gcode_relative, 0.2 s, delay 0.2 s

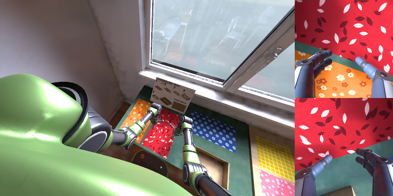R 430 -85 56, 9 2 -100, 96 -26 8, 58, tips 0 -38 145, 12 37 146, -12 37 146. L 433 124 56, 8 -2 -100, -97 -23 -8, 58, tips 0 38 146, 12 -37 147, -12 -37 146. Base. Camera 97 32 1010, 50 25 -83, 45 -89 0

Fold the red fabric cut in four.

T1 G91 G1 X1.3 Y1.5 Z-12.0 A-0.3 B1.3 C3.6 S58.1
T2 G91 G1 X0.9 Y-1.1 Z-12.9 A0.4 B0.9 C-3.6 S58.2
